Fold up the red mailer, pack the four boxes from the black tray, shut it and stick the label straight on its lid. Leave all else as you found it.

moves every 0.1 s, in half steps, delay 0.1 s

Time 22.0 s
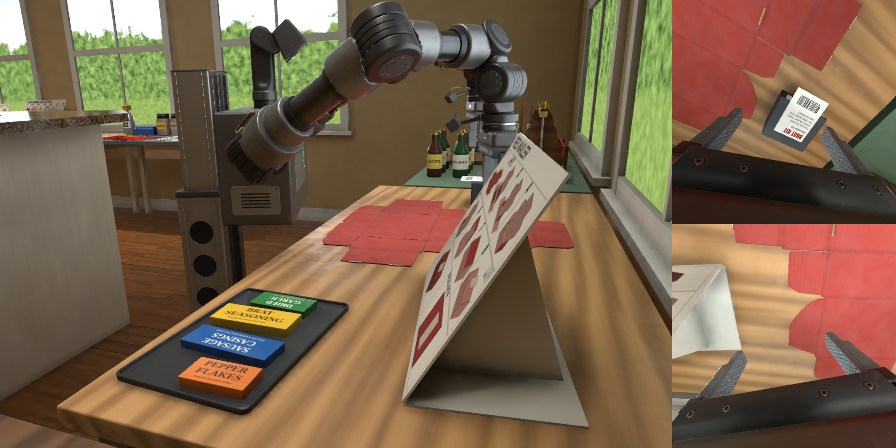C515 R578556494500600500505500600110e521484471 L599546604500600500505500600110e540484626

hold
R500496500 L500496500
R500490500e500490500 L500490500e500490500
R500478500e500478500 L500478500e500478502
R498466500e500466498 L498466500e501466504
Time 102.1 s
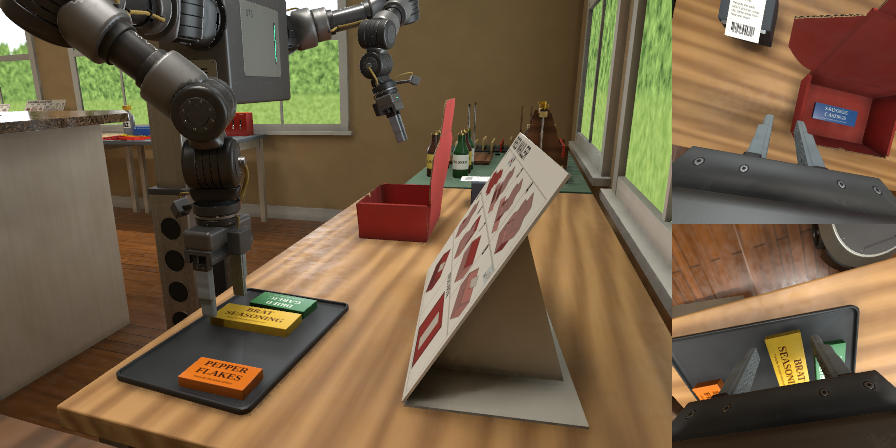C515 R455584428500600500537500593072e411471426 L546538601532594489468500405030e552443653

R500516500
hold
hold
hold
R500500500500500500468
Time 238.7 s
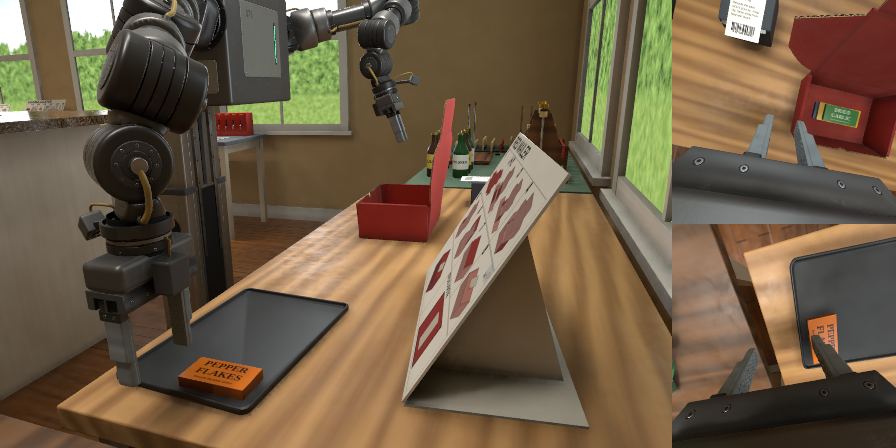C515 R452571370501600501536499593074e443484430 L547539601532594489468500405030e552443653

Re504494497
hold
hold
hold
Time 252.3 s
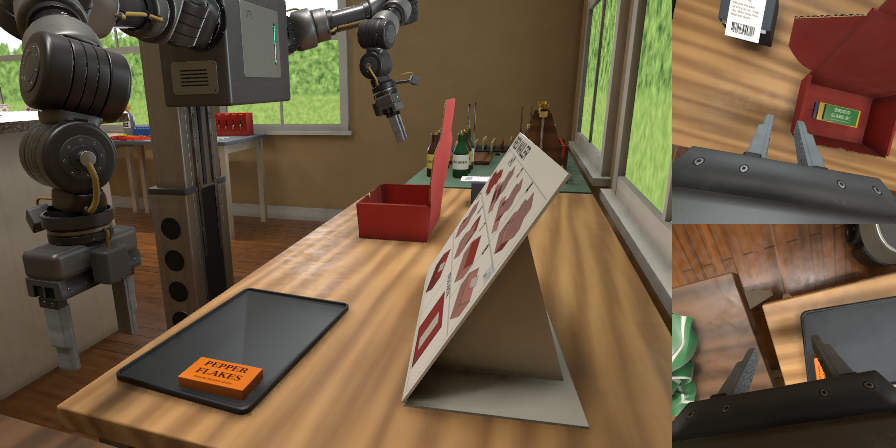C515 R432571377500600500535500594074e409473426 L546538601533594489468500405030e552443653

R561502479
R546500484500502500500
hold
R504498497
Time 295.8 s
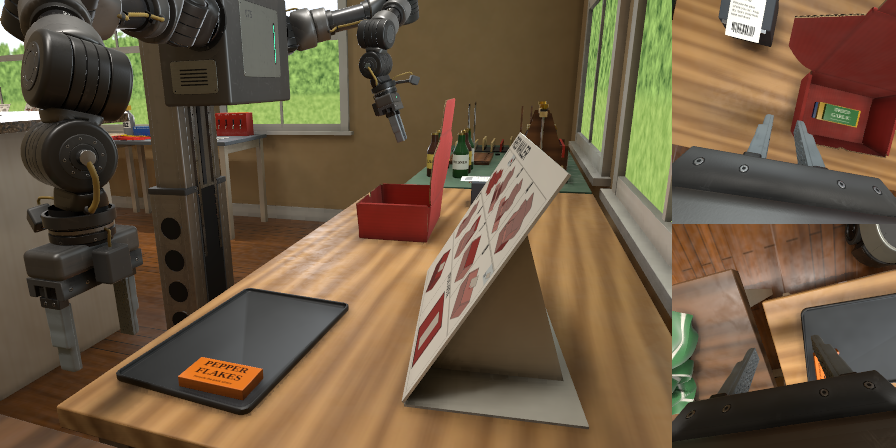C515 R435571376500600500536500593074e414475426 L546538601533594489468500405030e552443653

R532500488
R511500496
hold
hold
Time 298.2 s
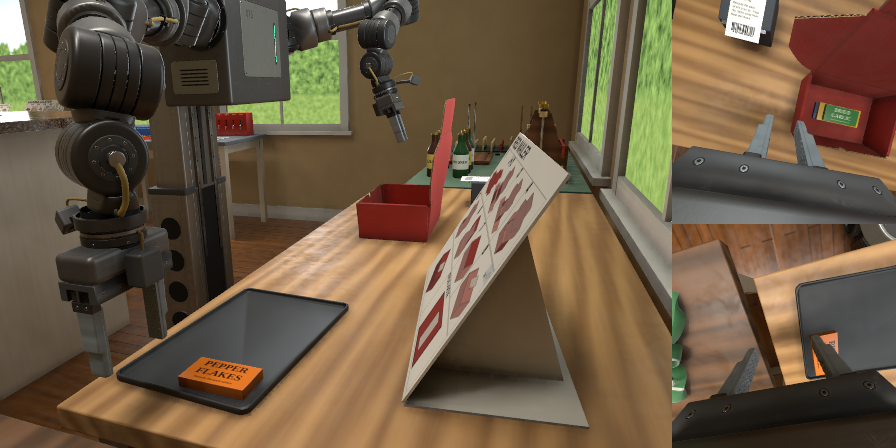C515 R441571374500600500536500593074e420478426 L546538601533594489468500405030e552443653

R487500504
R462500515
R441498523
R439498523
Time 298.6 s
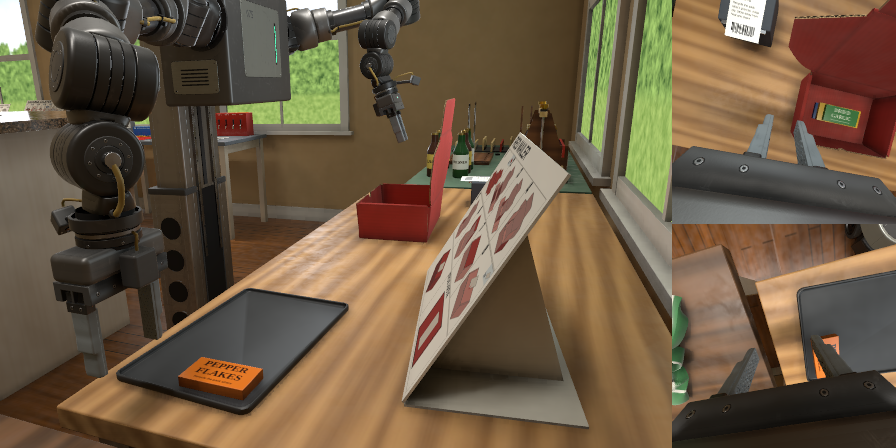C515 R437571375500600500536500593074e411475426 L547539601532594489468500405030e552443653

R454498518
R479500510
hold
hold
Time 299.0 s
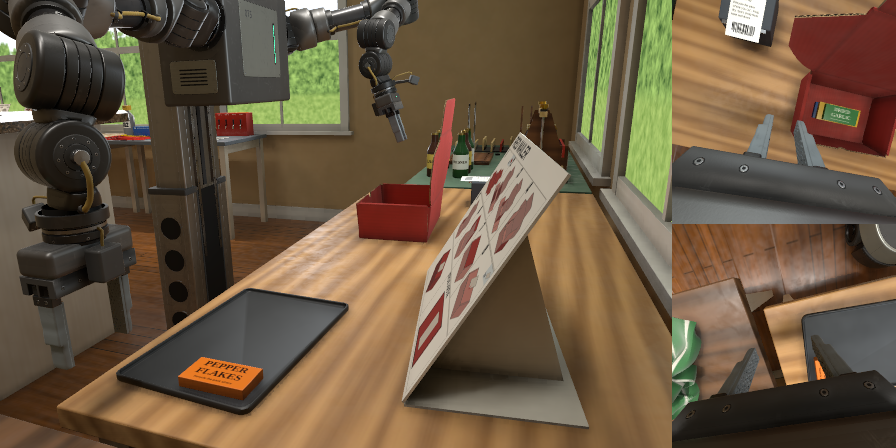C515 R429571378500600500536500593074e405472427 L546538601532594489468500405030e552443653

hold
R525500490
R551500481
R565500478
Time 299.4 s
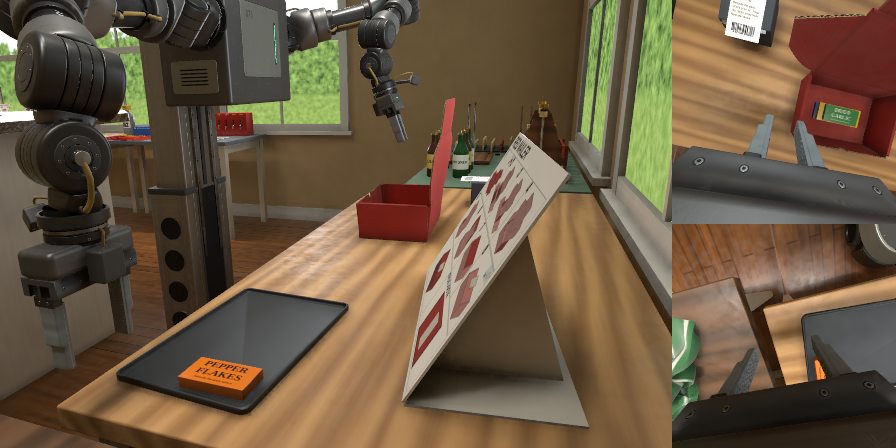C515 R432571377500600500536500593074e410475426 L546538602533594489468500405030e552443653

R557500480
R532500488
hold
R498498500
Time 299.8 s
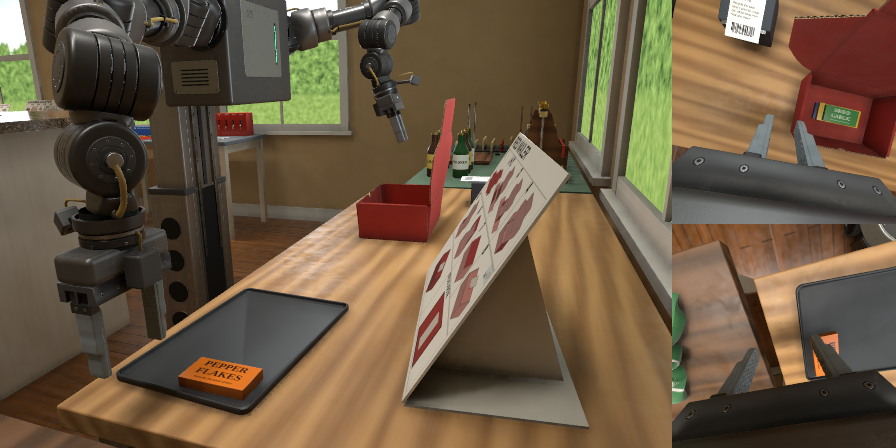C515 R442571374500600500536500593074e420478426 L547539601532594489468500405030e552443653

hold
hold
R475502510
R449500519
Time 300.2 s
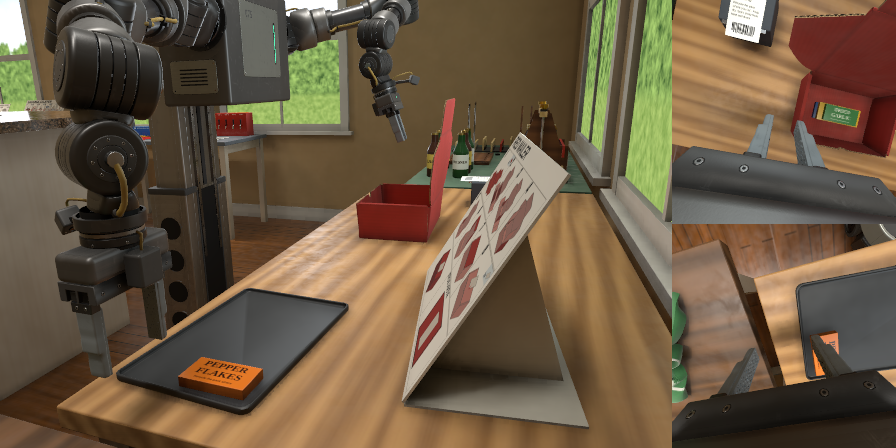C515 R441571374500600500536500593074e418478426 L546538601532594489468500405030e552443653

R431498522
R441496521
R466498514
R489500506
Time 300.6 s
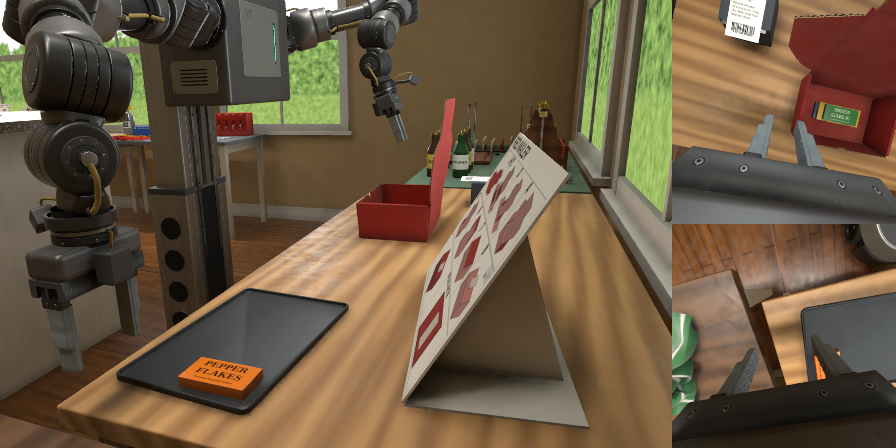C515 R429571378500600500536500593074e405472427 L546538601533594489468500405030e552443653

hold
hold
hold
R525498492
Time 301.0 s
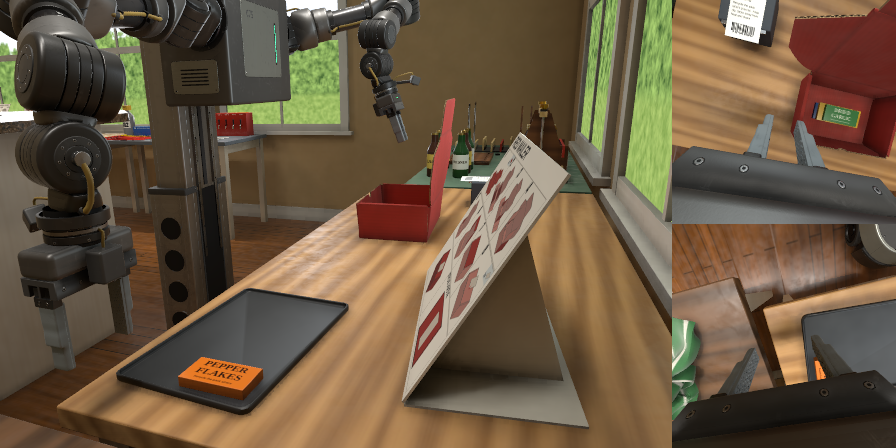C515 R429571378500600500536500593074e405472427 L547539601532594489468500405030e552443653

R551498481
R565500478
R557500480
R535500490
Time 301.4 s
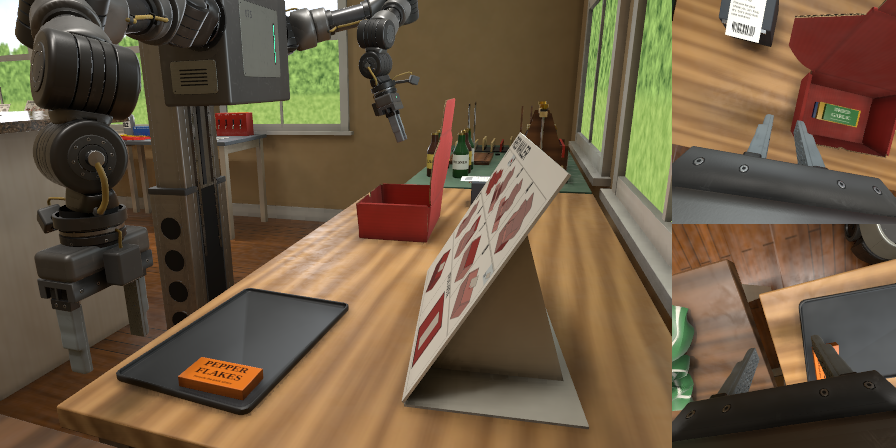C515 R438571375500600500536500593074e417478426 L546538601532594489468500405030e552443653

R511498496
hold
hold
hold
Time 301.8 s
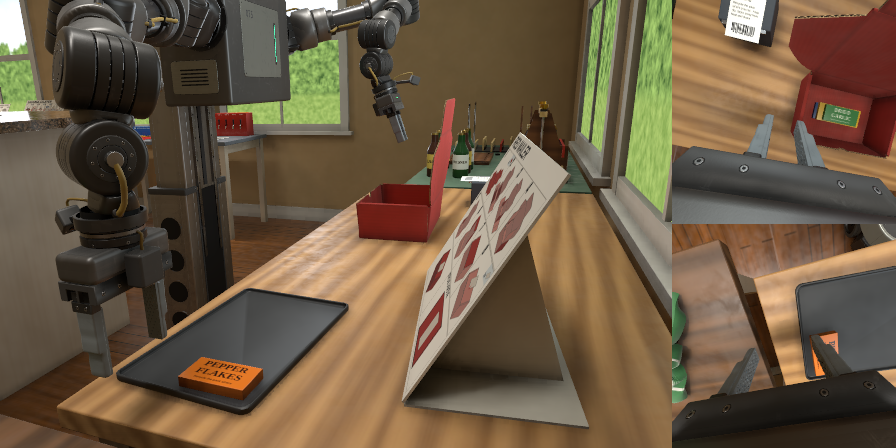C515 R441571374500600500536500593074e420479426 L546538601533594489468500405030e552443653

hold
hold
R500500502
hold
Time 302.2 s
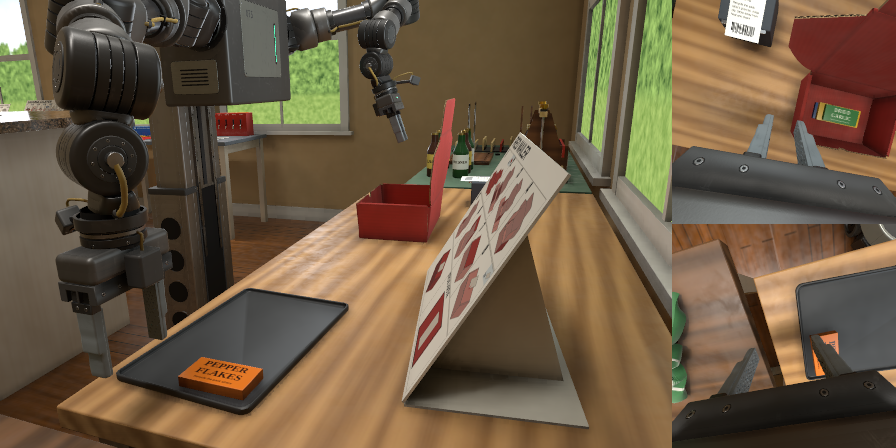C515 R441571374500600500536500593074e419479426 L546538601532594489468500405030e552443653

hold
R502500500
hold
hold
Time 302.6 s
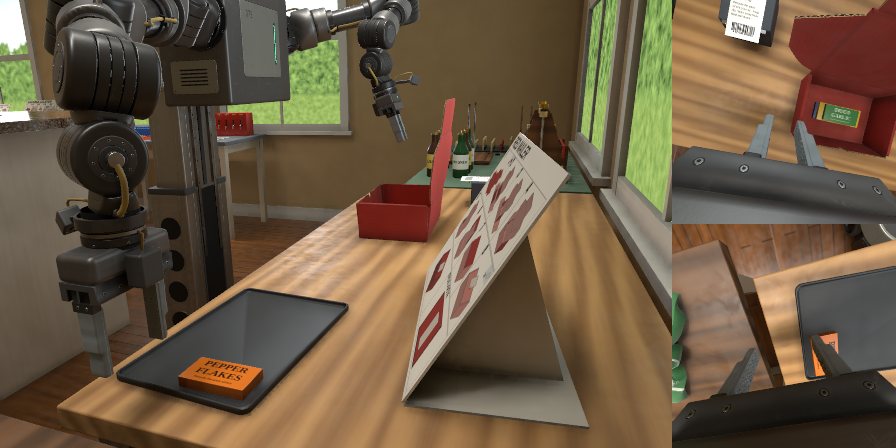C515 R441571374500600500536500593074e420479426 L546538601532594489468500405030e552443653

R525500490
R548502483e611528509
R560504481e638530521
R553500480e608520524
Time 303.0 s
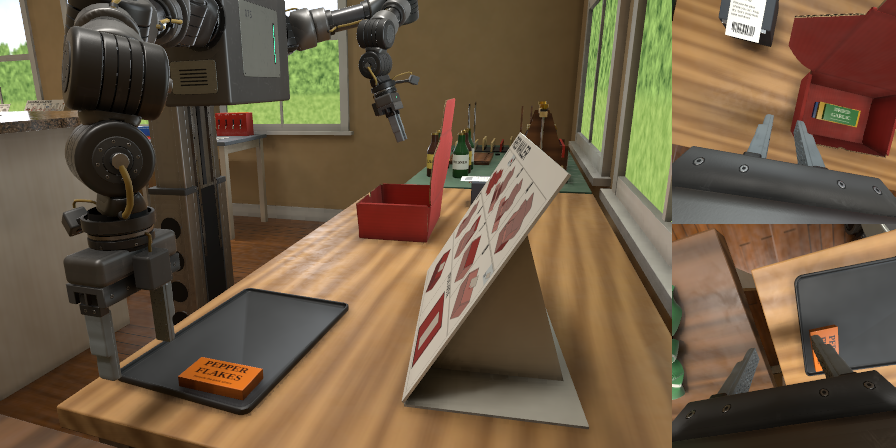C515 R447571372500600500536499593074e436483428 L546538601533594489468500405030e552443653

R543492478498500500500e561506514
R522494488e523500506
Re504498501
hold
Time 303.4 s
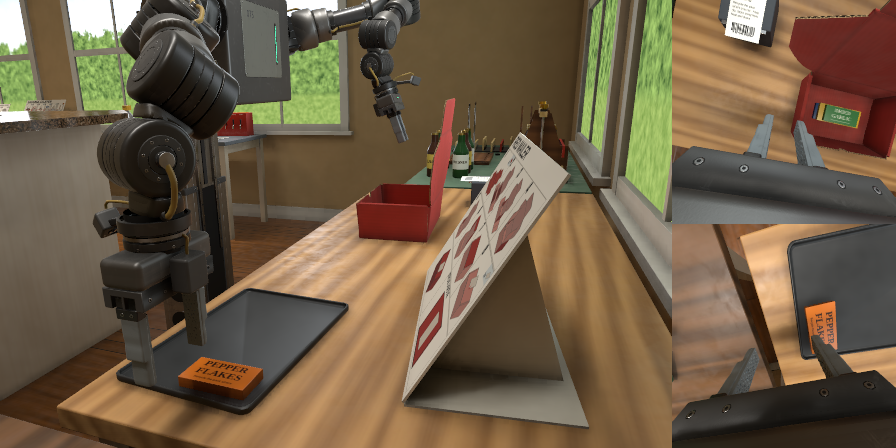C515 R454571369500600500536500593074e444483430 L546538602532594489468500405030e552443653

hold
hold
R470502513e438478480
R441500523e379458470
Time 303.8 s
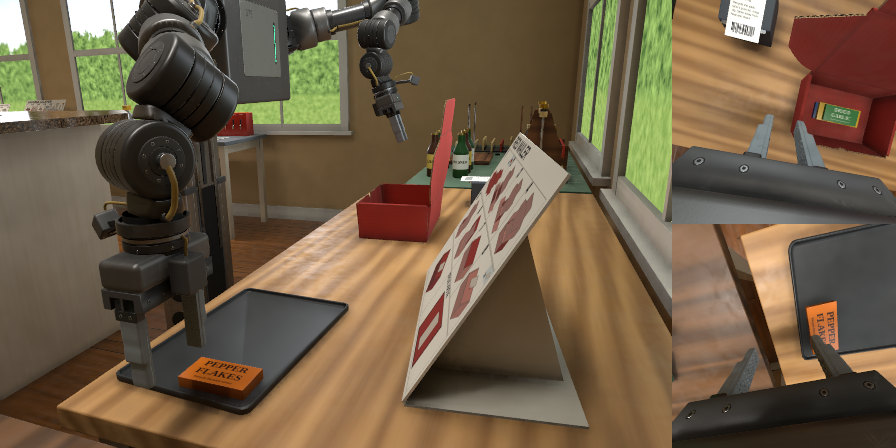C515 R454571369500600500536500593074e441482429 L547539601532594489468500405030e552443653

R427494521500498500500e366454477
R439494521
R464498514
hold
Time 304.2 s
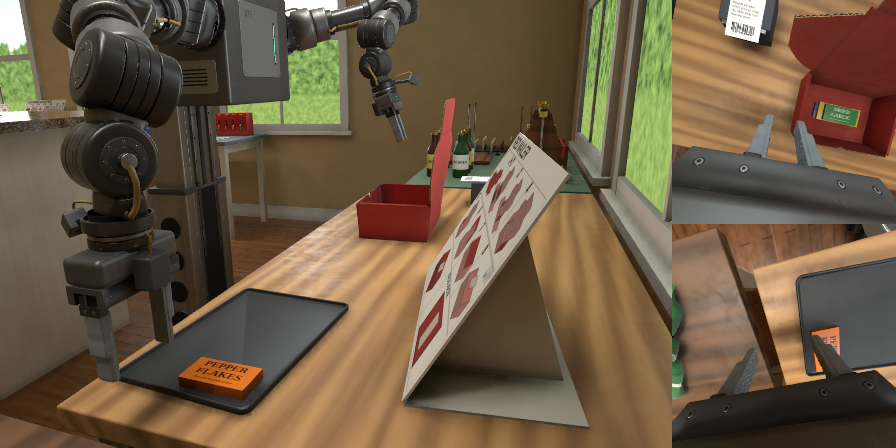C515 R441571373500600500536500593074e420475426 L546538601533594489468500405030e552443653

hold
R500500500
hold
hold
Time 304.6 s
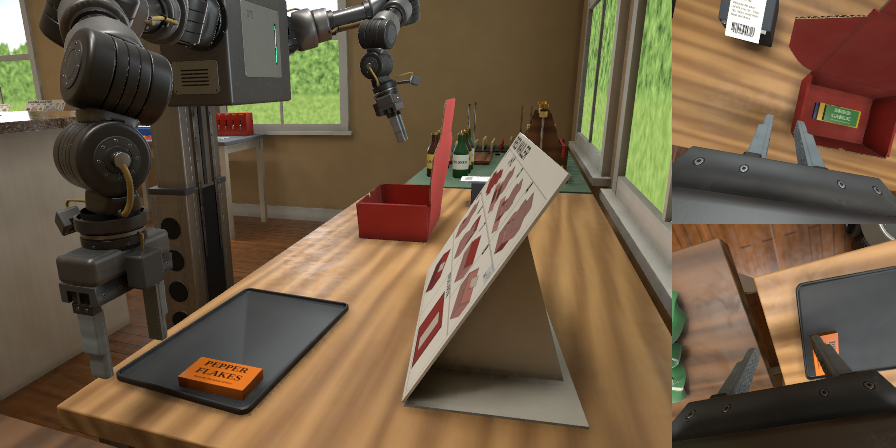C515 R441571374500600500535500593074e420475426 L547539601532594489468500405030e552443653

hold
R496498503
hold
hold
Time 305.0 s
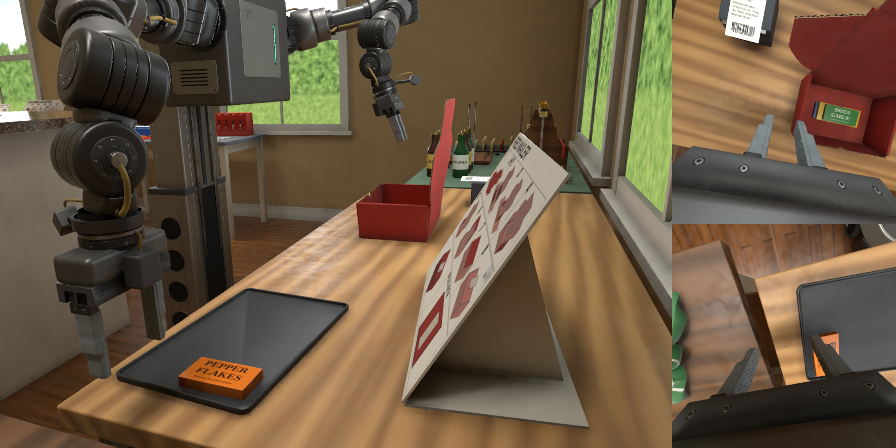C515 R440571374500600500536500593074e419475426 L546539601532594489468500405030e552443653

hold
R500500500
hold
R511500496
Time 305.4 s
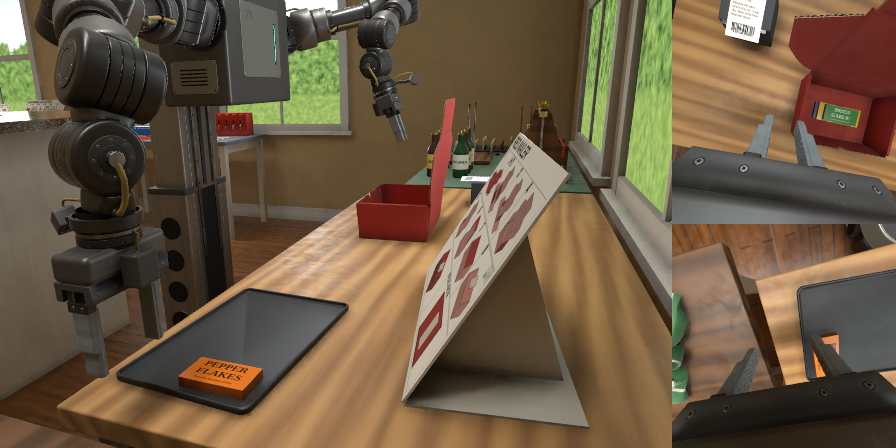C515 R440571374500600500536500593074e419475426 L546538601532594489468500405030e552443653

R536500488
R557502480
R563504479500502500500
R554500482
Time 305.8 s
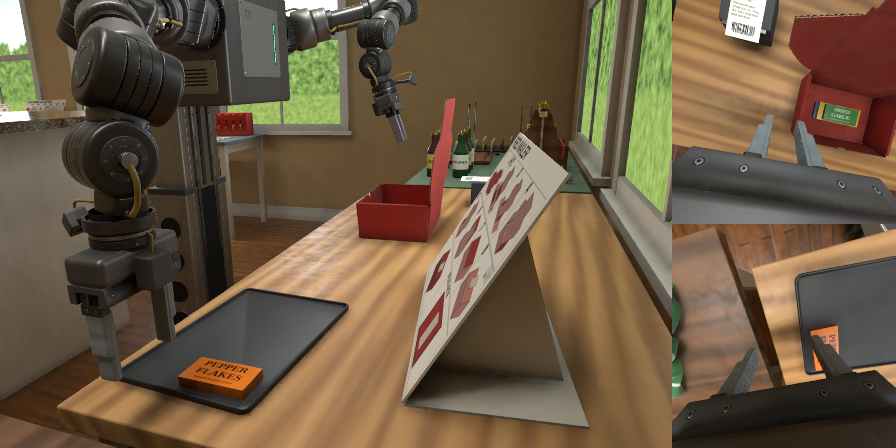C515 R447571371500600501536499593074e435481428 L546538601533594489468500405030e552443653

R530496489
hold
hold
hold
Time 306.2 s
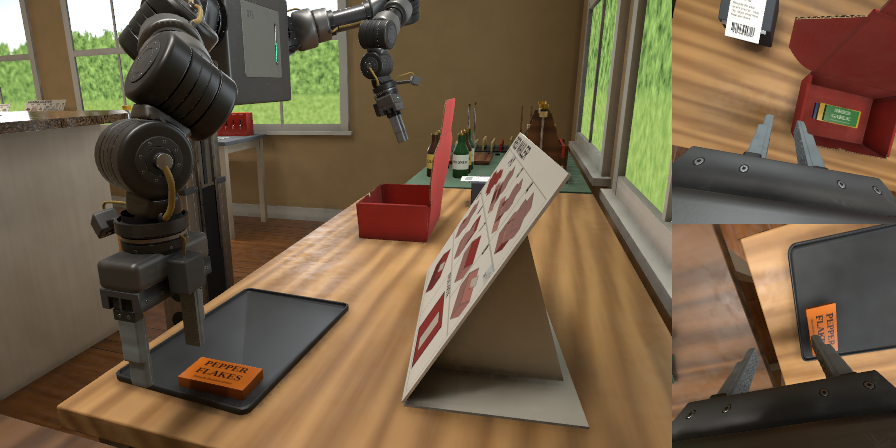C515 R453571369500600500536500593074e443484430 L546538601532594489468500405030e552443653

hold
hold
R502500502
R504500501
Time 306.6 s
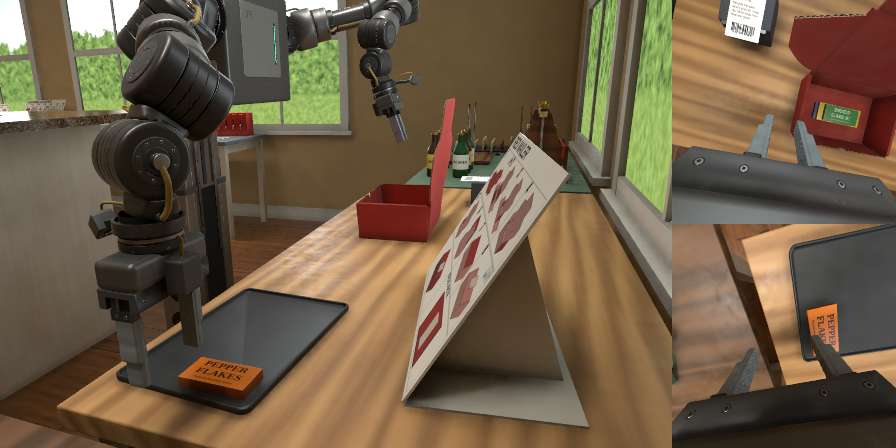C515 R453571369500600500536500593074e443484430 L546539601532594489468500405030e552443653

hold
hold
hold
R475504510e449482485
